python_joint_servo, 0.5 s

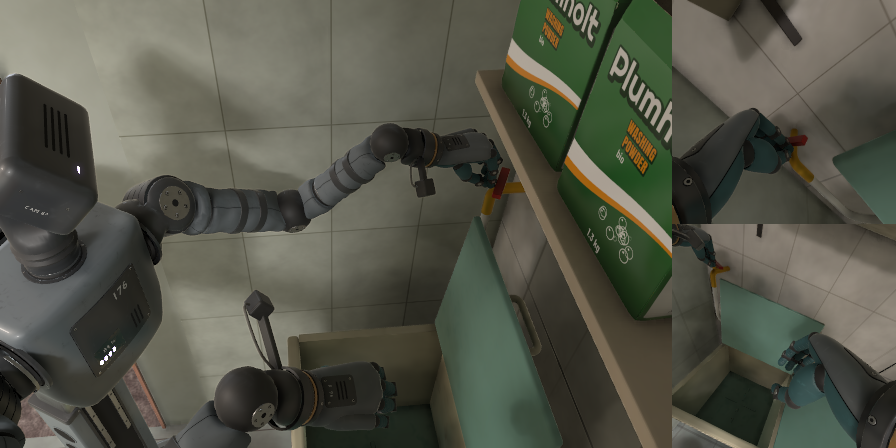R joints 94 30 -71 102 -98 65 -132, 451 59 1171, -10 34 -93, 84 53 11, 30, tips 15 25 124, 21 69 125, 4 69 125, -13 70 121, -28 72 109. L joints 36 46 16 96 13 -77 15, 509 538 1165, 40 34 -85, -69 -51 -52, 0, tips 13 -43 123, 20 -49 125, 3 -48 124, -12 -51 122, -27 -53 109. Torso joints 786. Camera 585 -286 1881, -29 62 -73, 91 42 0
right.servo_j([1.641, 0.522, -1.247, 1.772, -1.704, 1.129, -2.302])
right.gripper.move(0.030)
right.move_thumb(0.015, 0.025, 0.124)
right.move_index(0.021, 0.069, 0.125)
right.move_middle(0.004, 0.069, 0.125)
right.move_ring(-0.013, 0.070, 0.121)
right.move_little(-0.028, 0.072, 0.109)
left.servo_j([0.631, 0.808, 0.278, 1.674, 0.234, -1.342, 0.268])
left.gripper.move(0.000)
left.move_thumb(0.013, -0.043, 0.123)
left.move_index(0.020, -0.049, 0.125)
left.move_middle(0.003, -0.048, 0.124)
left.move_ring(-0.012, -0.051, 0.122)
left.move_little(-0.027, -0.053, 0.109)
torso.move(0.786)

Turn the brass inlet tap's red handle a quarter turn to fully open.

right.servo_j([1.642, 0.500, -1.252, 1.752, -1.707, 1.128, -2.306])
right.gripper.move(0.029)
right.move_index(0.022, 0.069, 0.126)
right.move_little(-0.027, 0.071, 0.110)
left.servo_j([0.770, 0.744, 0.181, 1.498, 0.158, -1.246, 0.329])
left.move_thumb(0.016, -0.053, 0.119)
left.move_index(0.021, -0.044, 0.123)
left.move_middle(0.004, -0.048, 0.124)
left.move_ring(-0.012, -0.050, 0.122)
left.move_little(-0.028, -0.053, 0.109)
